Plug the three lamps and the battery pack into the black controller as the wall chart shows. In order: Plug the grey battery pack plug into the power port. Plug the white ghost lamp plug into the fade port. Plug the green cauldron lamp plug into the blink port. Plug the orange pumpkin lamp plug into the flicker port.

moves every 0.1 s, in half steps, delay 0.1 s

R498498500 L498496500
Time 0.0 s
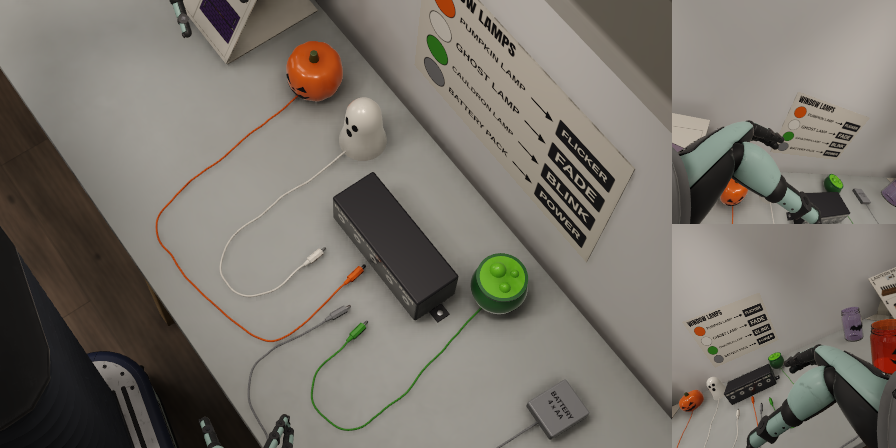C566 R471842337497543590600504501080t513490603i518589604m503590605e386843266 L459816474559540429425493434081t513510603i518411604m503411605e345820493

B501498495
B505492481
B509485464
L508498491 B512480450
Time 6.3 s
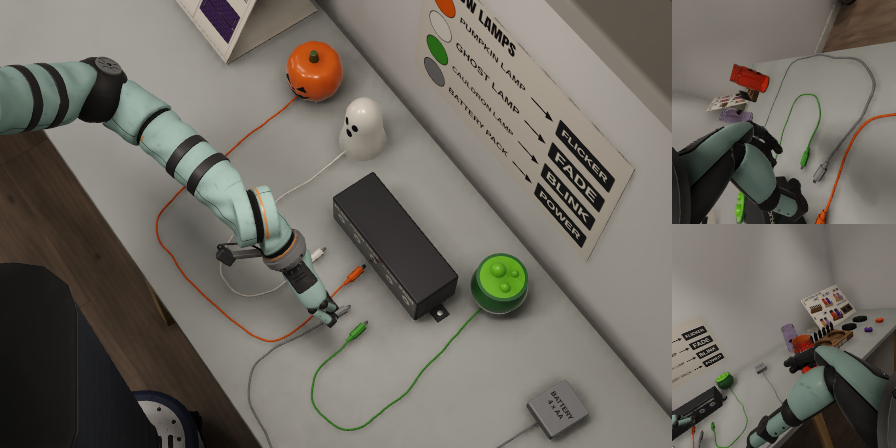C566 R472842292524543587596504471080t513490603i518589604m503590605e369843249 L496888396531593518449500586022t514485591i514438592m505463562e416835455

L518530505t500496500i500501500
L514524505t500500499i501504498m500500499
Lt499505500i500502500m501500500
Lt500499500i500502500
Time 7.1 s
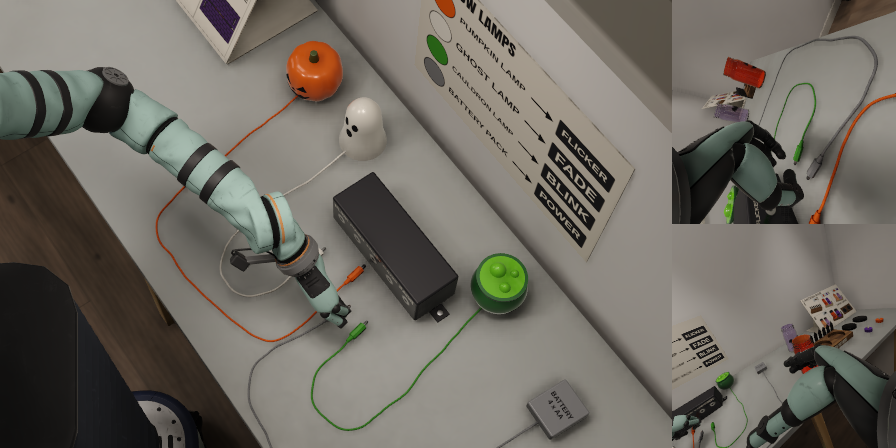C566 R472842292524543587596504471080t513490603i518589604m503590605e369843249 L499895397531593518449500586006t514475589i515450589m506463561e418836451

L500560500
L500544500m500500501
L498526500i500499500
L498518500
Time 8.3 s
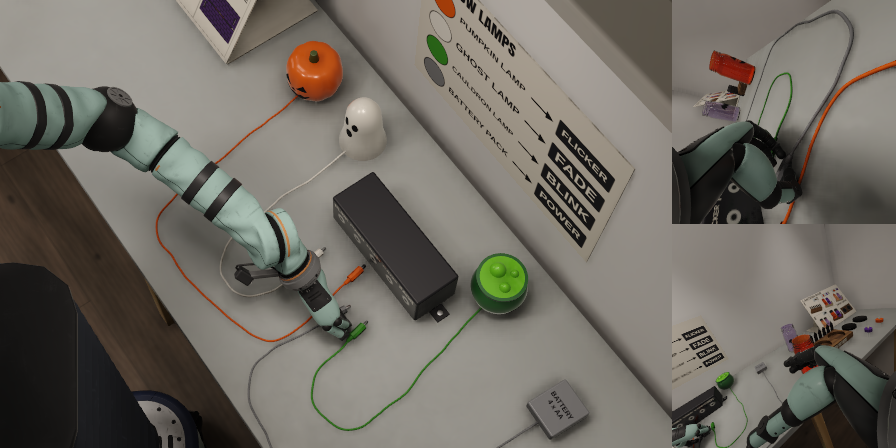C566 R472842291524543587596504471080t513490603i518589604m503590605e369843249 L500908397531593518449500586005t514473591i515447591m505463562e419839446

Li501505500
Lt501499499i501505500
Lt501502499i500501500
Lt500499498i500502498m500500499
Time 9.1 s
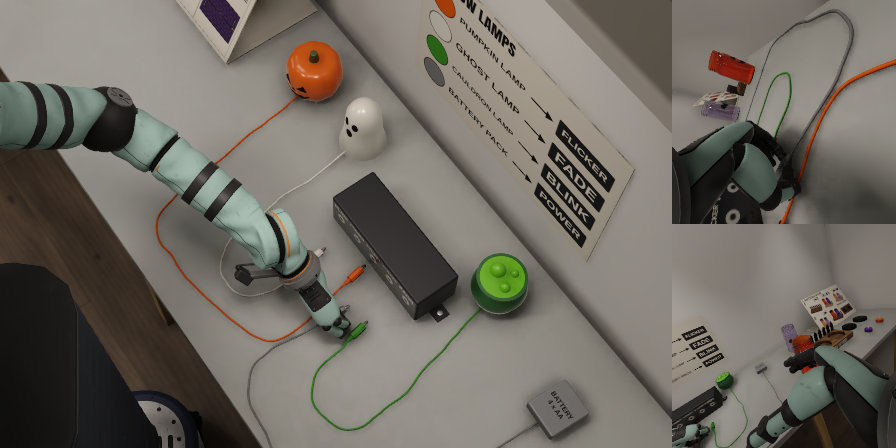C566 R472842291524543587596504471080t513490603i518589604m503590605e369843249 L500908397531593518449500586002t515472589i516452590m505463560e419839446

L495462522500498500500t500499500i500502500
L495456544500494500500m500500497
L494464563500492500500t500498499
L495476573500492500500t501496498i501504498m500500498
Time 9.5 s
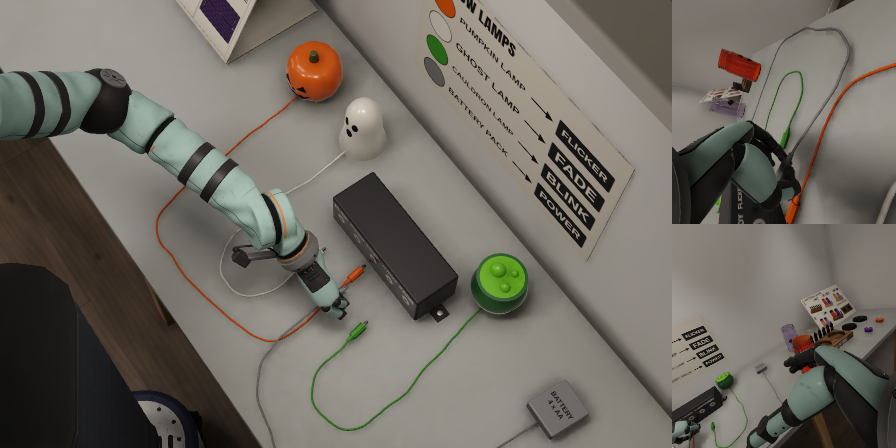C566 R472842291524543587596504471080t513490603i518589604m503590605e369843249 L499900404531593520447500585003t515473590i515451591m505463556e417837451

L499490574500492500500t500497499i500503499m500499498
L506500566500494500500
L513502545t500497499
L518502525
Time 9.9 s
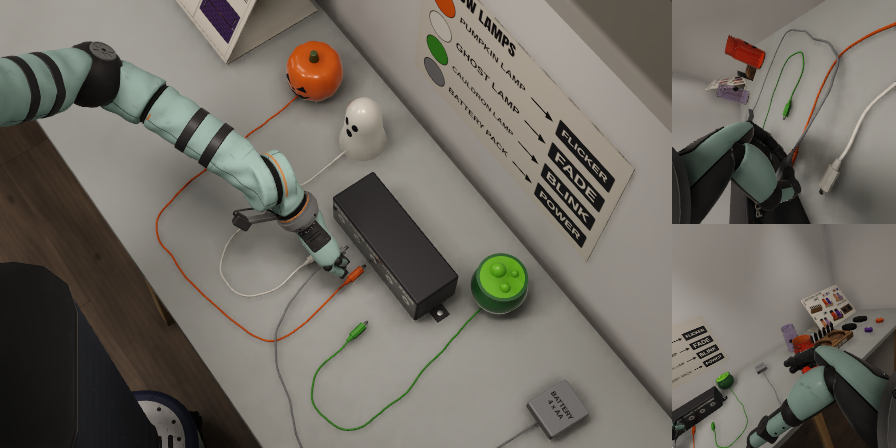C566 R472842292524543587596504471080t513490603i518589604m503590605e369843249 L500899419529593521442500582003t514472590i515452592m505462554e414832459

L517500513i501504498m500500501
L513498509
L506496506
Lt500496499
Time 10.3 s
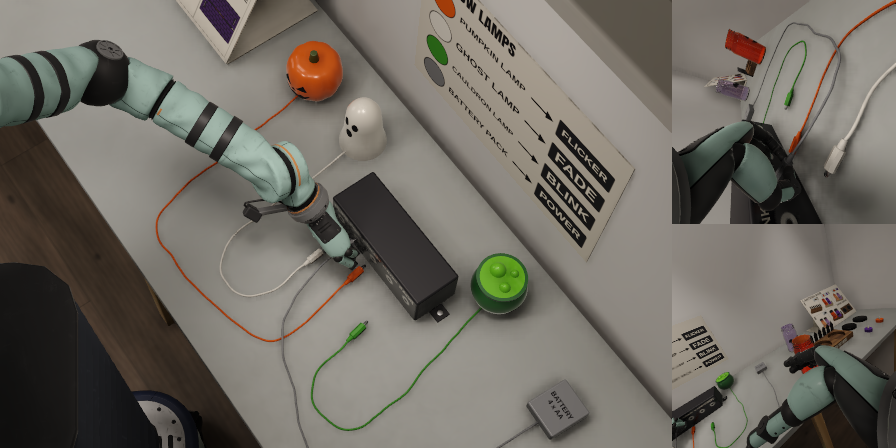C566 R472842291524543587596504471080t513490603i518589604m503590605e369843249 L504900422529593521442500582003t515473590i516452591m505462555e417830459

Lt500495498i501504498m500500499
Lt500494498i501505498
Lt500492497i501507496
Lt501486493i502513492
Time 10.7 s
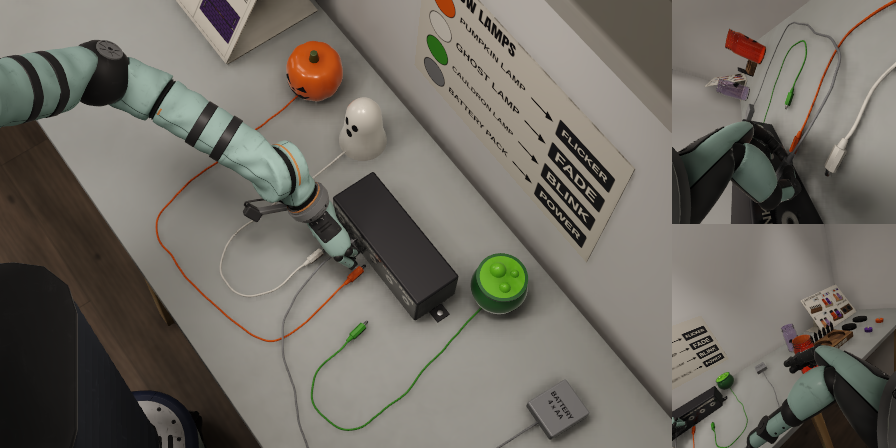C566 R472842292524543587596504471080t513490603i518589604m503590605e369843249 L503900422529593521442500582002t515472590i516452591m505462554e417830459

Lt502480489i503518487
L500496504
L502496504t502480488i504519486m500500499
L502496504
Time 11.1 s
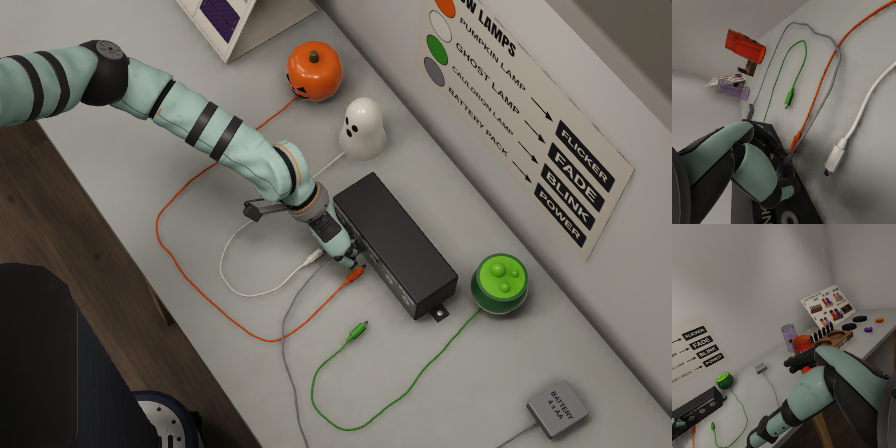C566 R472842291524543587596504471080t513490603i518589604m503590605e369843249 L504900422529593521442500582001t515471590i516452591m505462554e417830459

L502496506
L505496508
L507496510
L507496512
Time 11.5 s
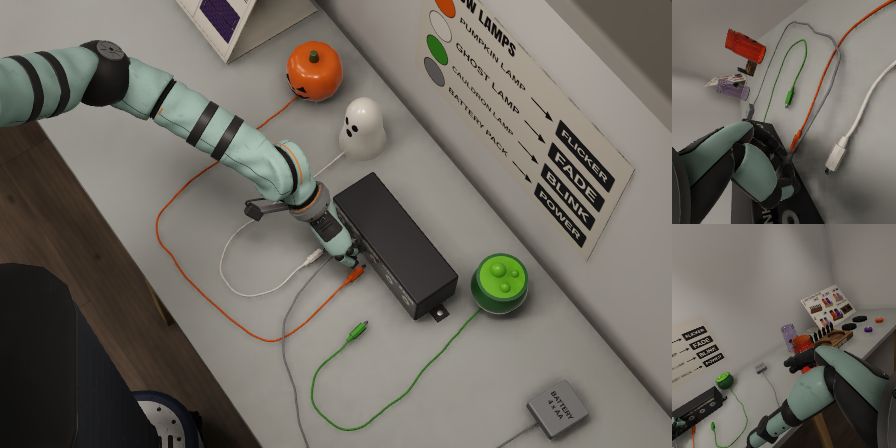C566 R472842291524543587596504471080t513490603i518589604m503590605e369843249 L504900422529593521443500582001t515470590i516452591m505462553e418830459

L509496513
L511496515
L513496515
L513498515
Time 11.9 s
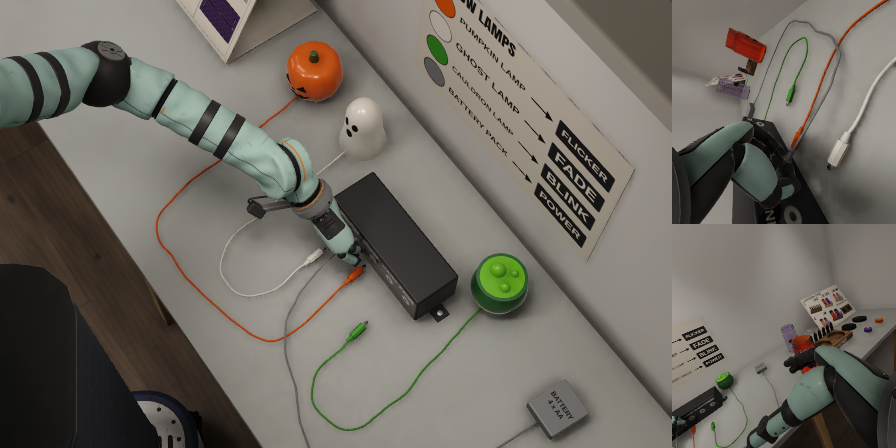C566 R472842291524543587596504471080t513490603i518589604m503590605e369843249 L505900423529593521443500582000t516470589i516452591m505462553e419830458

L511496515
L511496515
hold
hold
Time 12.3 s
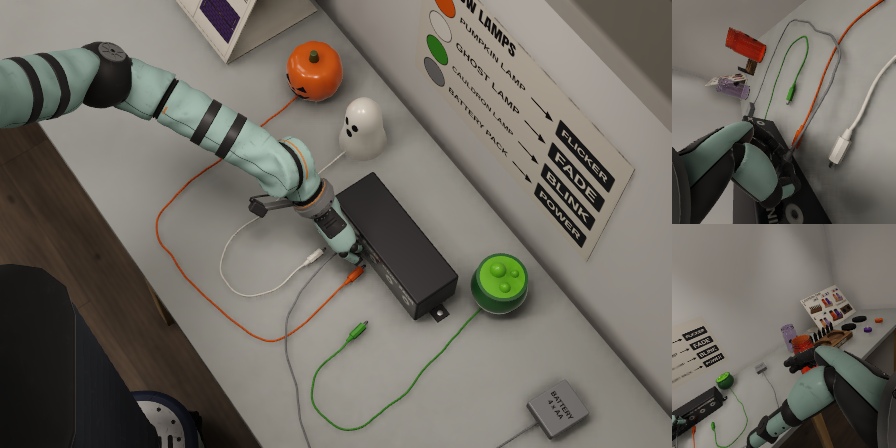C566 R471842291524543587596504471080t513490603i518589604m503590605e369843249 L505900423530593521443500582000t516470589i516452591m505462553e419829458

L505496508
L500496502
L496496498
L494496496
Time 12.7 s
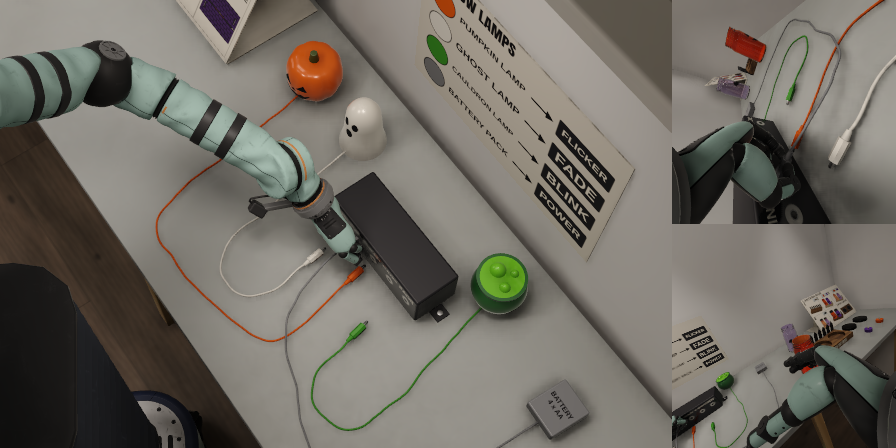C566 R472842292524543587596504471080t513490603i518589604m503590605e369843249 L505900423530593521443500582000t515470589i516452591m505462553e418830459

L494494496
Lt503483490i504518488
Lt503486492i503515490
Lt503484491i504517489
Lt502487493i503514492
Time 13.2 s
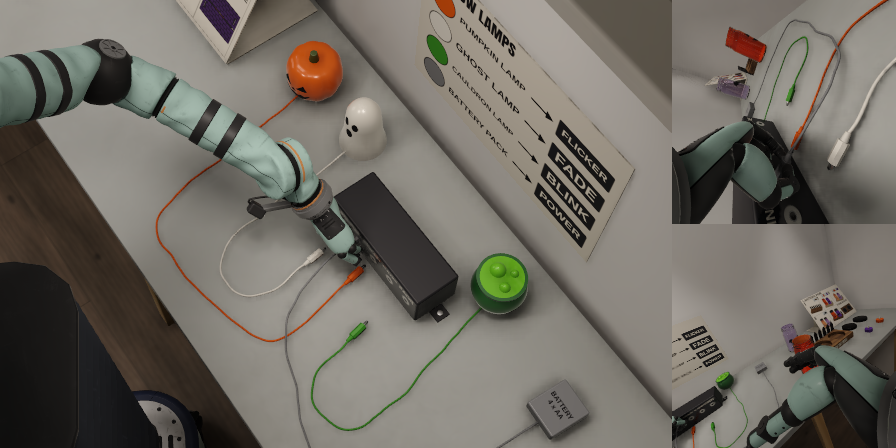C566 R472842292524543587596504471080t513490603i518589604m503590605e369843249 L505900423529593521442500582000t515470590i515452592m505462553e418830459

Lt501495498i501505498
L498496498t500501500i500500499
Li500499500
L496498498t500501499i500498499
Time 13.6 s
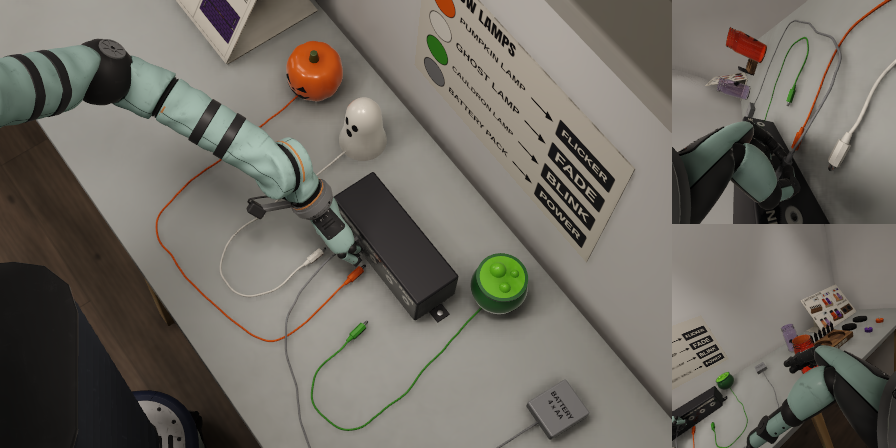C566 R472842292524543587596504471080t513490603i518589604m503590605e369843249 L505899423529593521442500582003t514472590i515450592m505462553e418830459

L489494493t500502499i500498499
L481488487t500504500i499497499
L473476486
L465468486t501501500i500497500m500501503
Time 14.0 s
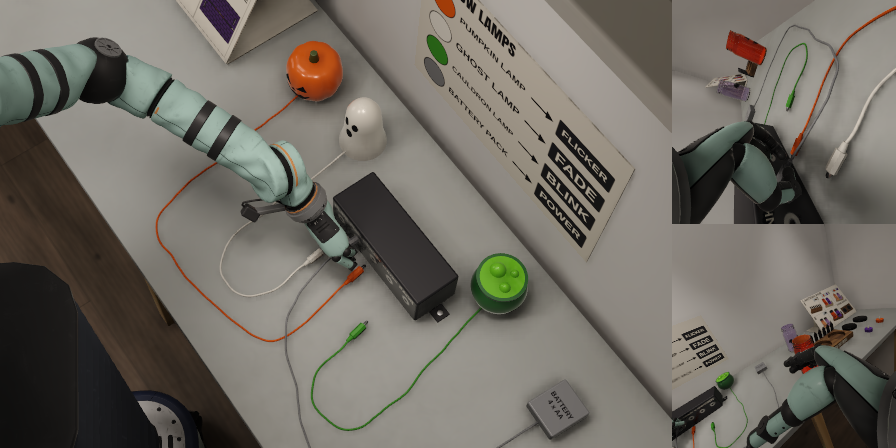C566 R472842292524543587596504471080t513490603i518589604m503590605e369843249 L501897420530593521442500582008t514475590i515447591m505462553e415830461

L448480497498508500500t501500500i500499500m500501506
L436492508498516502500m500501506
L456496509498514502500t500500501m500500505
L484498503m500500504
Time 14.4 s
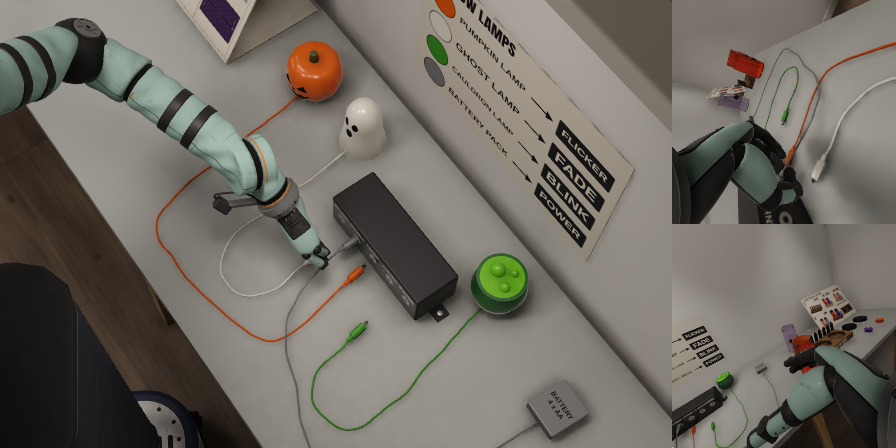C566 R472842292524543587596504471080t513490603i518589604m503590605e369843249 L491894421531593518449500586008t515475590i515446591m505464559e408828468

hold
hold
hold
hold
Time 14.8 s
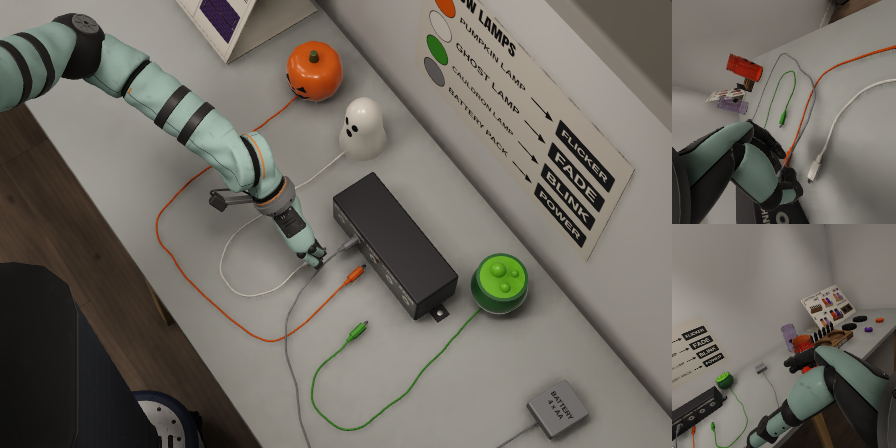C566 R472842292524543587596504471080t513490603i518589604m503590605e369843249 L491895421530594518450500586008t515475591i515446591m505464562e408828468

L495518508500488500500t499502500i499498500
L491540515500478500500
L493542509500484500500i500498500
L496534502t500501500
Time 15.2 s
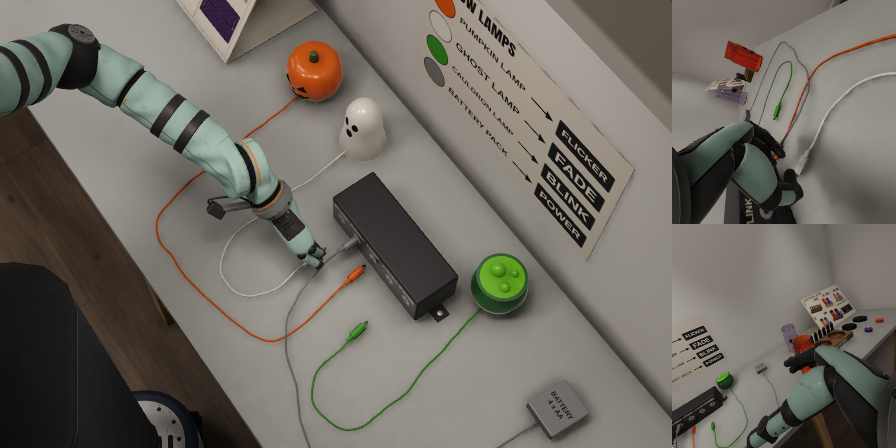C566 R472842292524543587596504471080t513490603i518589604m503590605e369843249 L489902423528594520441500581010t514477590i514444591m505464562e406833465

L502526496
L505518490
L505514492
L504510494
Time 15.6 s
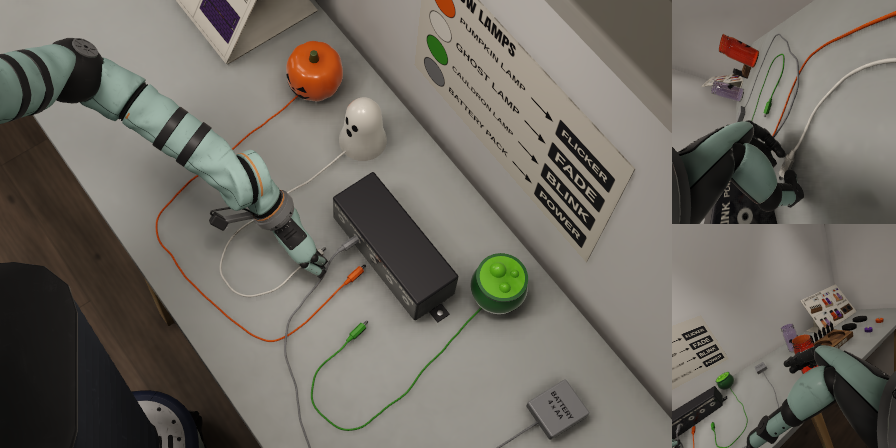C566 R472842292524543587596504471080t513490603i518589604m503590605e369843249 L491907421528594521441500580011t514477590i515444591m505464562e407835462

L500506498
L498504500
hold
hold
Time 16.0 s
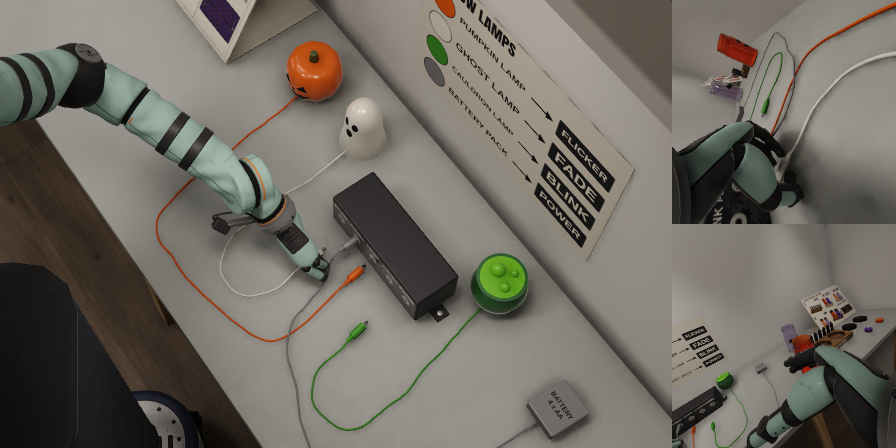C566 R472842292524543587596504471080t513490603i518589604m503590605e369843249 L491908421528594521441500580011t514477590i515444591m505464562e407835461

Li500500501
hold
Lt501497500i500502501
Lt500495500i500504501
L498500500
L496500502t500497500i500505500
Li500505500
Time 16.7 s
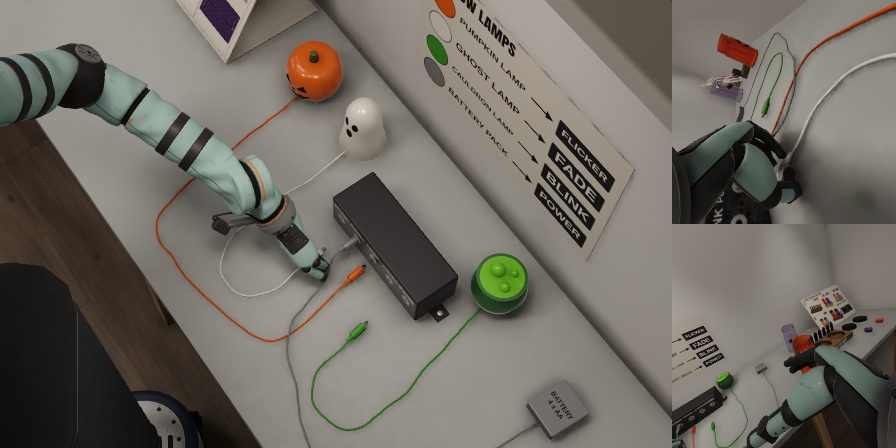C566 R472842291524543587596504471080t513490603i518589604m503590605e369843249 L491908420528594521441500580006t514474590i515446592m505464562e407835461

Li501505500
L498500502t500499500i500503500
Lt500500499i500502499
Lt501496498i501505498m500500498
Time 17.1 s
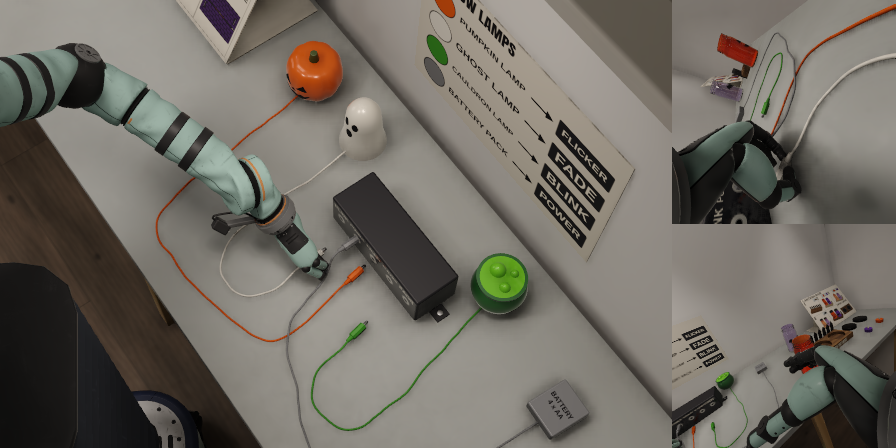C566 R472842292524543587596504471080t513490603i518589604m503590605e369843249 L491908421528594521441500580003t514473591i515450592m505464562e407835461

Lt501493497i501508497m500500497
Lt501493497
Lt501493497i501507497m500500497
L498498502
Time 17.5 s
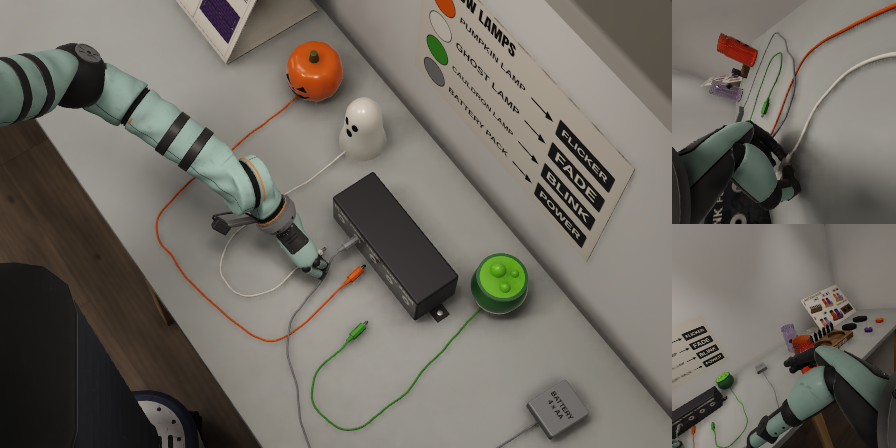C566 R472842292524543587596504471080t513490603i518589604m503590605e369843249 L491908421528594521441500580002t515472590i515452591m505464559e407835461

L498486502t501493497m500500497
L498476502
L498482500t501495498i501505498m500500497
Lt500497499i500503499
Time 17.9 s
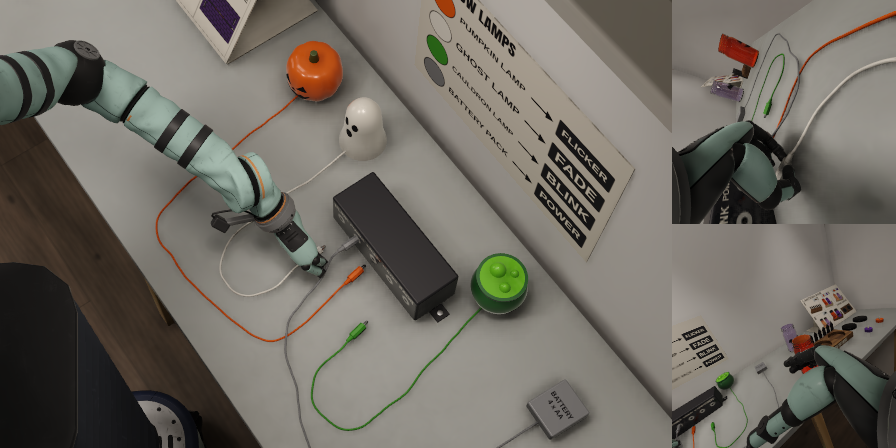C566 R472842292524543587596504471080t513490603i518589604m503590605e369843249 L491905421528594521441500580001t515472590i515452591m505464556e407835462

Lm500499499
L500496500
L500490500
L500462498
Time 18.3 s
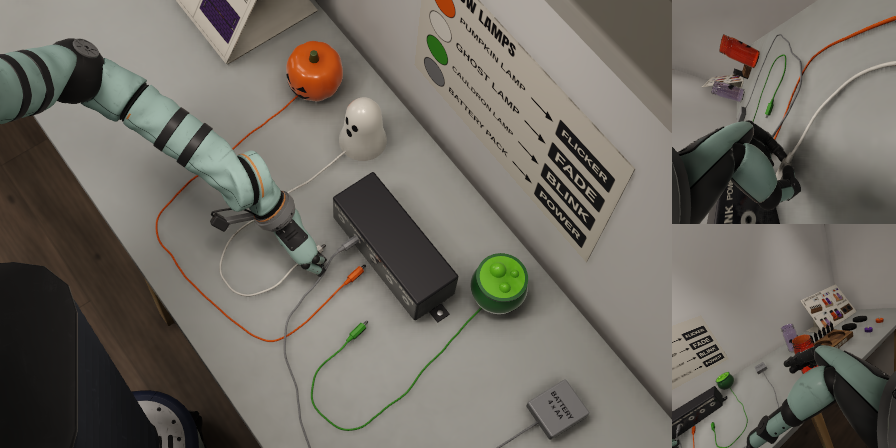C566 R472842292524543587596504471080t513490603i518589604m503590605e369843249 L491905421528594521441500580002t514472590i515452592m505463554e407834462

L505438490
L526448468t501496498i501505498
L548468445500502500500i501504498
L559484430t501496499
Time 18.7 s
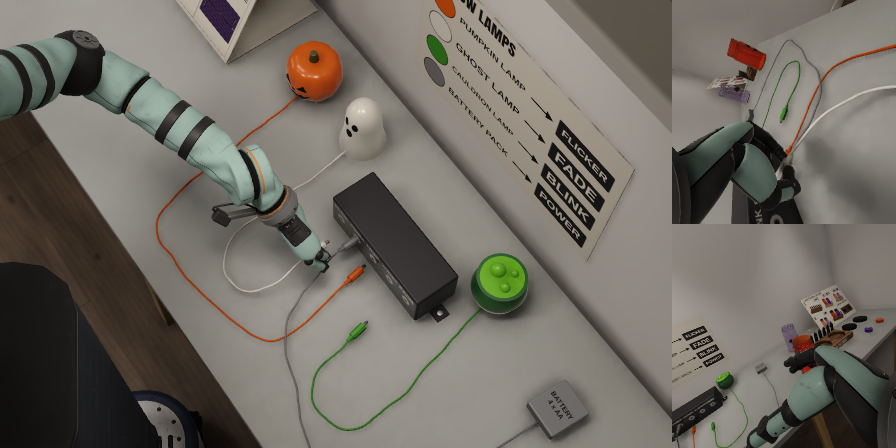C566 R472842292524543587596504471080t513490603i518589604m503590605e369843249 L495895416528594521441500581002t515472590i515452592m505463554e413832461

L561494426
L559496426t501495498i501505497
L558498430500502500500t501494497i501506497m500500499
L555506446t501493497
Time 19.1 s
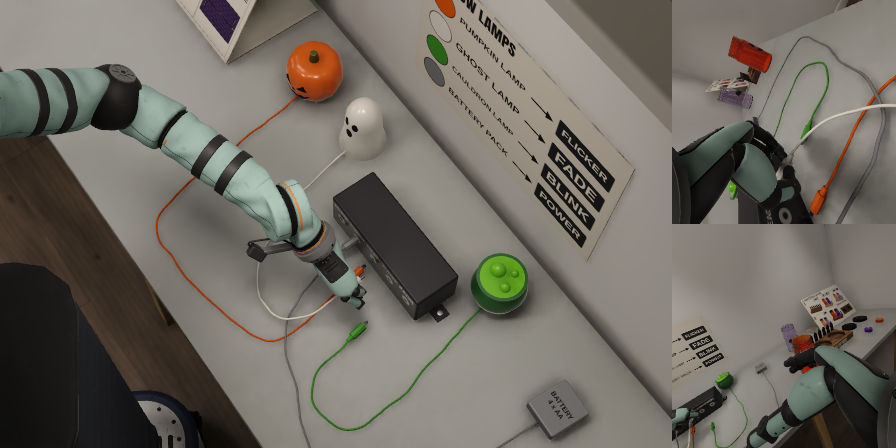C566 R472842291524543587596504471080t513490603i518589604m503590605e369843249 L507894402528594521441500581002t515472591i516452592m505463554e423833449

L550514469i501507497
L538518492500500498500t500492496i501508496m500499499
L525518510
L519510517
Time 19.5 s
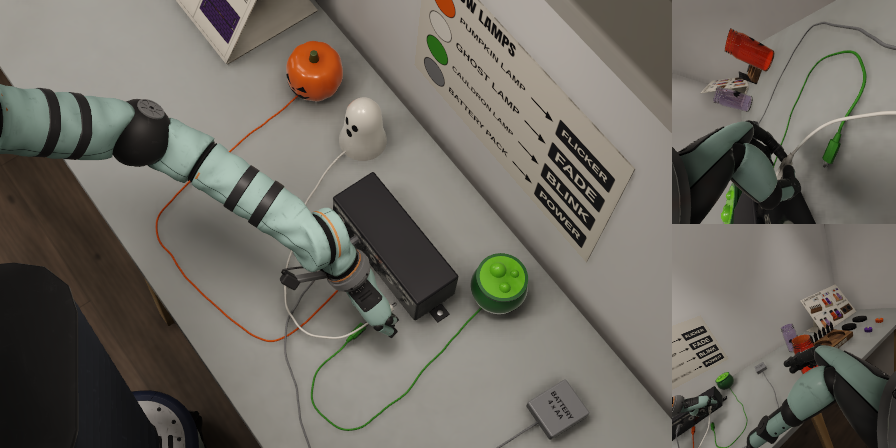C566 R472842291524543587596504471080t513490603i518589604m503590605e369843249 L519898394528594520442500581002t515472590i515452592m505462553e434831434

L513502515t501492497
L507496510t501495498i501506497
Li501505498
L500498504i501506497
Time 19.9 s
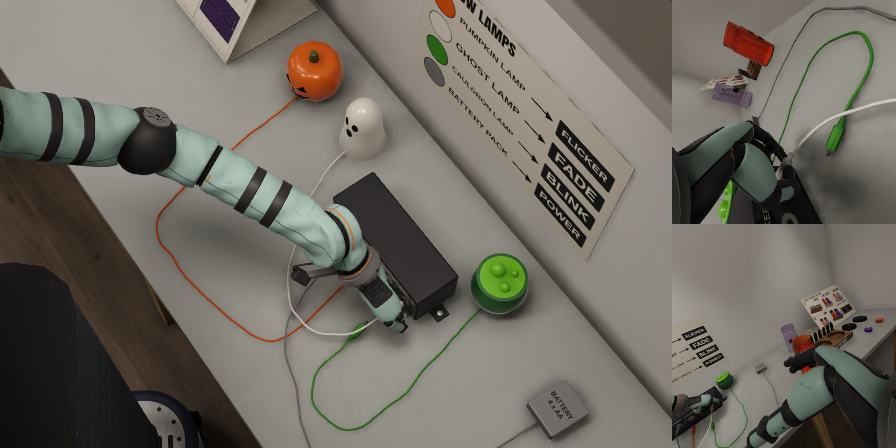C566 R472842291524543587596504471080t513490603i518589604m503590605e369843249 L522899396528594520442500582002t515472590i515452592m505462553e435830432

Lt500494498
Lt500493497i501507496
Lt501490495i502510494
Lt501484491i503515490m500501501
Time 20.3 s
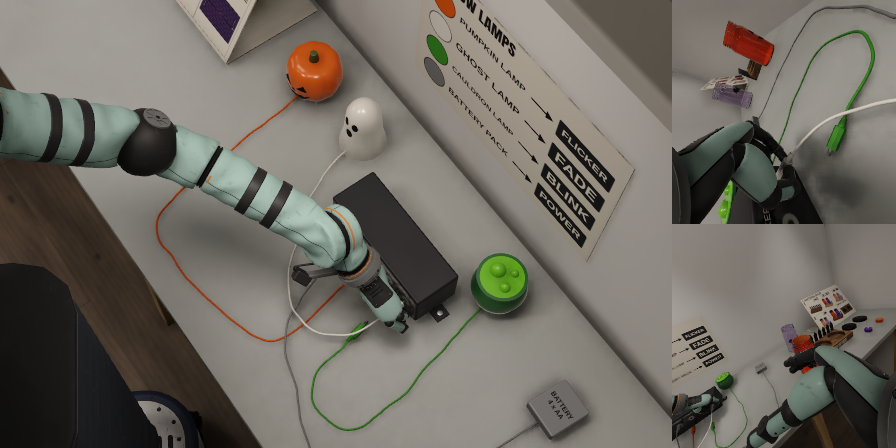C566 R472842291524543587596504471080t513490603i518589604m503590605e369843249 L522899396528594520442500582002t515472590i515452592m505462553e435830431

Lt502480488i504519487
L500498506t502480487i504519486
Lt502479487i504519486m500500499
L500498506
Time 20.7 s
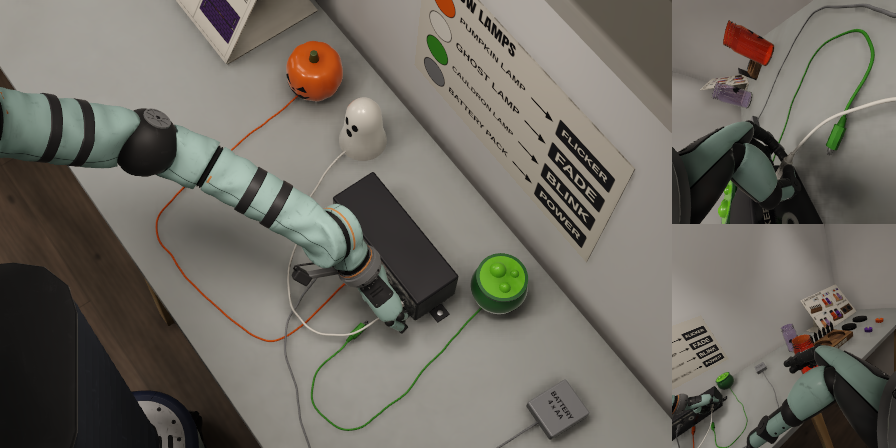C566 R472842291524543587596504471080t513490603i518589604m503590605e369843249 L522900396528594520442500581001t515471590i516452592m505463554e435830431

L503498508
L503496510
L505496512
L507498514
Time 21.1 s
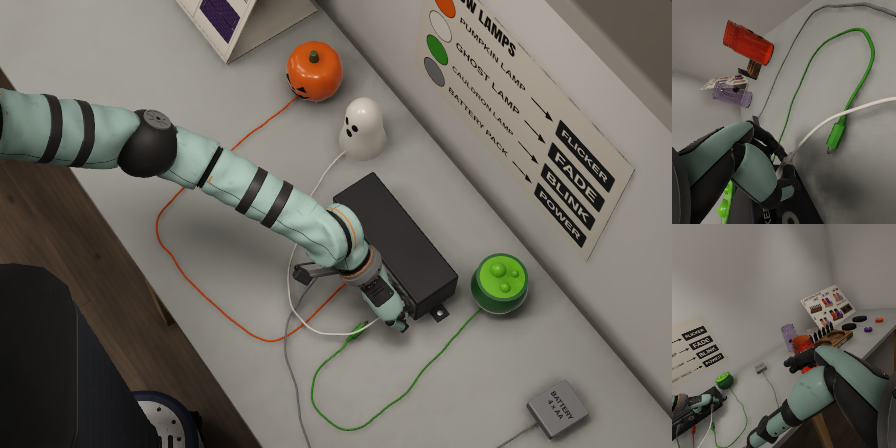C566 R472842291524543587596504471080t513490603i518589604m503590605e369843249 L522900396528594520442500582001t515471590i516452592m505463553e435829431

L507496516
L509496517
L513496517
L513496517
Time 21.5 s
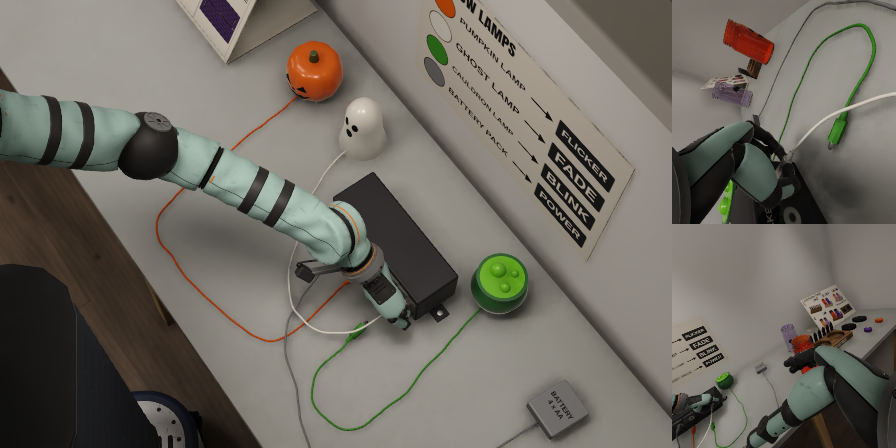C566 R472842291524543587596504471080t513490603i518589604m503590605e369843249 L524900397528594520442500582000t516470589i516452592m505463553e436829429

L511496517
hold
hold
hold
L505498510
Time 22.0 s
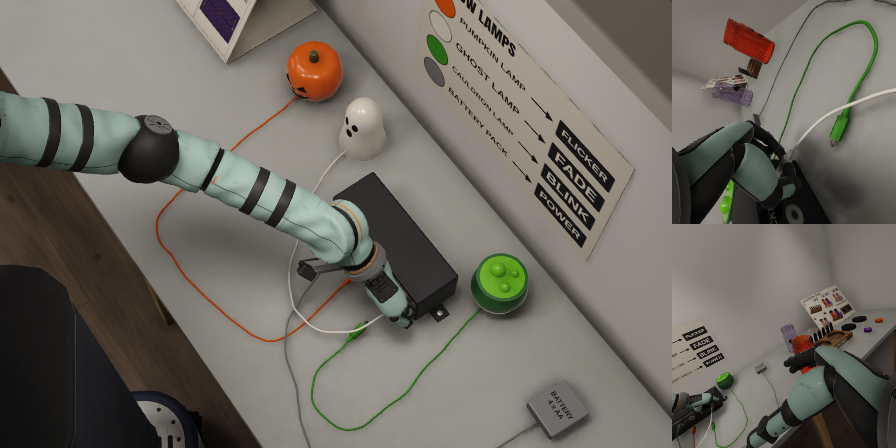C566 R471842291524543587596504471080t513490603i518589604m503590605e369843249 L524900398528594520443500582000t517470589i516452592m505463553e437828429

L498496502
L496496498
L494496496
L494496496
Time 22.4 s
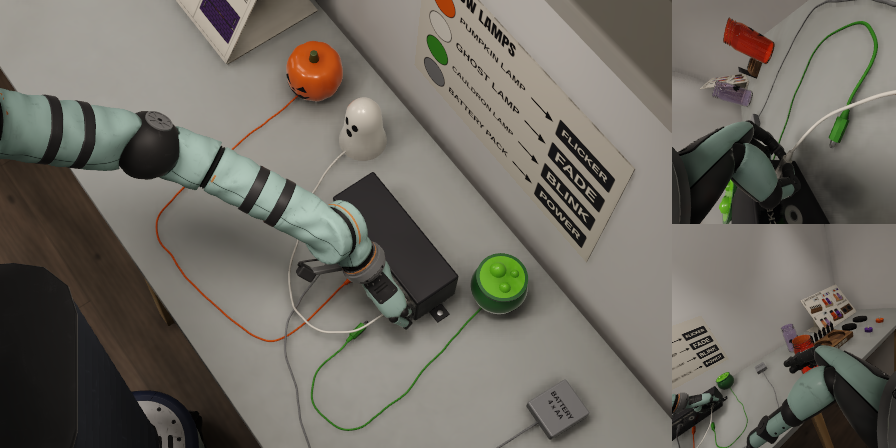C566 R472842292524543587596504471080t513490603i518589604m503590605e369843249 L523900397528594520442500582000t516470589i516452592m505463553e436829430

Lt503482489i504518487
Lt502485492i503515490m500499500
Lt503483490i504517488
Lt502486492i503514491
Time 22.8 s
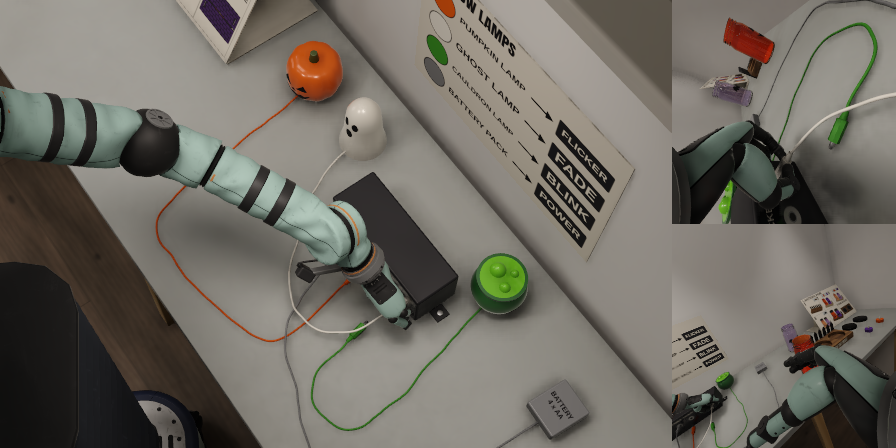C566 R472842292524543587596504471080t513490603i518589604m503590605e369843249 L523900397528594520442500581001t515470590i515452592m505462553e436829431

Lt501495498i501505498m500501500
L498496500t500501500i500499500m500501500
hold
L496496498t500501499i500499499
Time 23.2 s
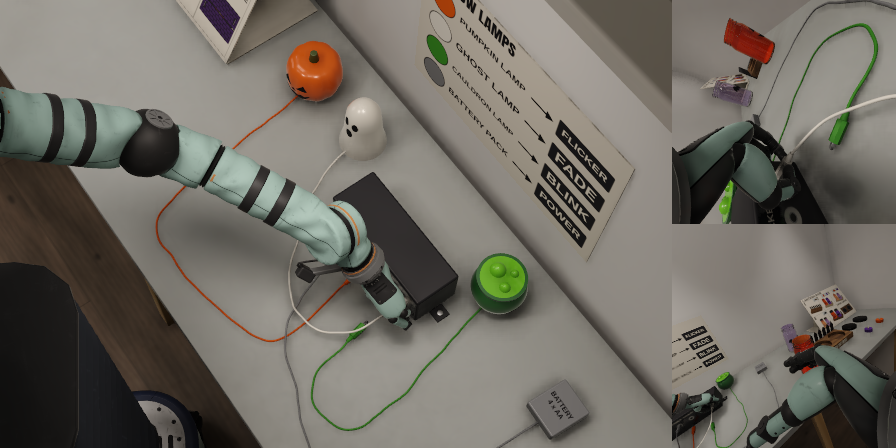C566 R472842291524543587596504471080t513490603i518589604m503590605e369843249 L523899397528594520442500581003t515472590i515450593m505463553e436829431

L490494495t500502499i500498499
L481488489t500504500i499495500m500500502
L475478486t500504501i499496500m500500505
L469472488500498500500t500502501
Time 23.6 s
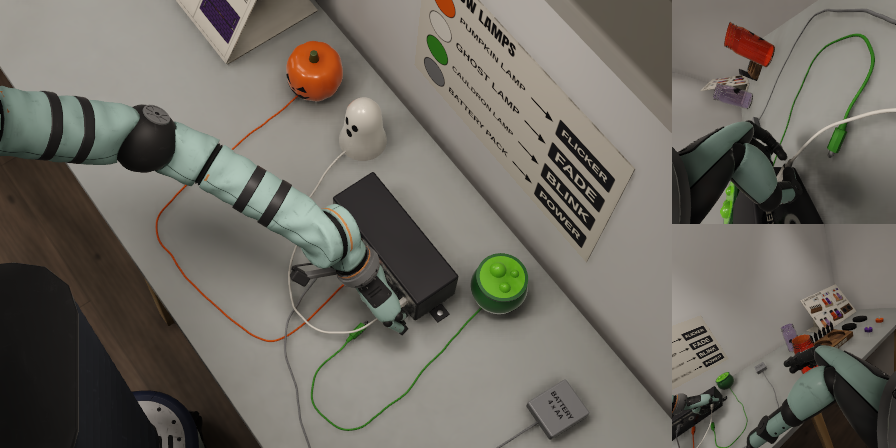C566 R472842291524543587596504471080t513490603i518589604m503590605e369843249 L520897395528594520442500581009t515476590i515446592m505463555e434830435

L453478491500492500500t500500501m500500505
L438488496502486498500t500499500m500500505
L430494501502480498500
L432498502502478498500m500500503
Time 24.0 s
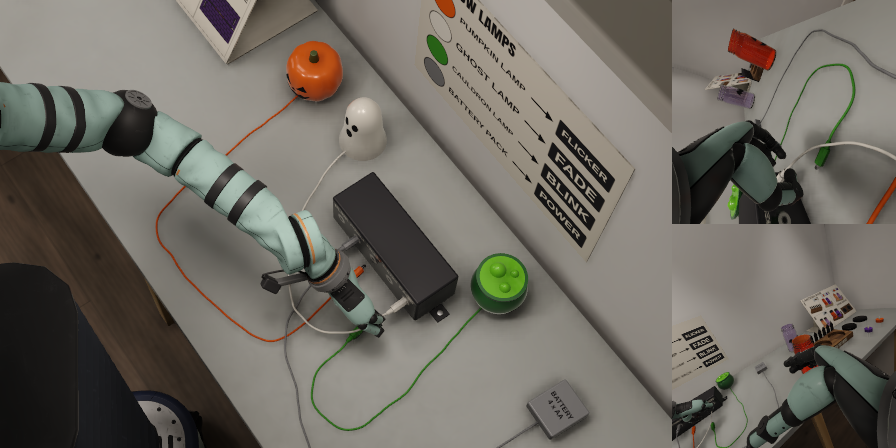C566 R472842291524543587596504471080t513490603i518589604m503590605e369843249 L510894393527593524436500577009t515476591i514446592m505463560e427834441

L458500503502486498500
L486500501
hold
hold
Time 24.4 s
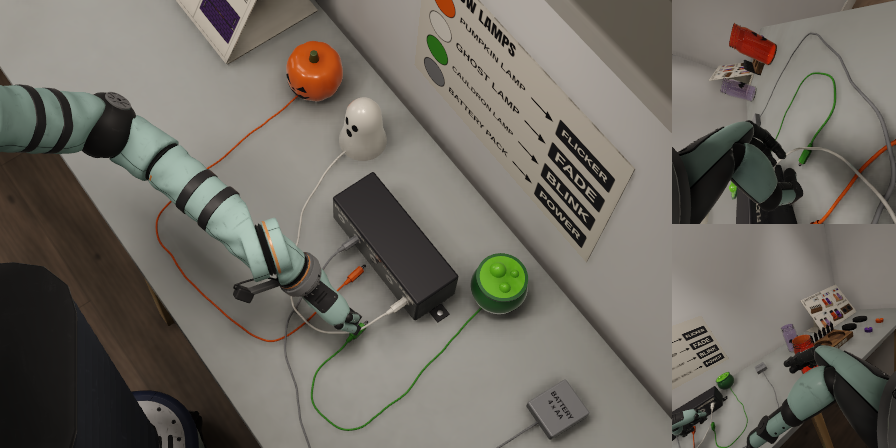C566 R472842291524543587596504471080t513490603i518589604m503590605e369843249 L502895394526593527429500571009t515476590i514446592m505463562e419840444

hold
hold
L497518512t500502500i500498499
L497538520
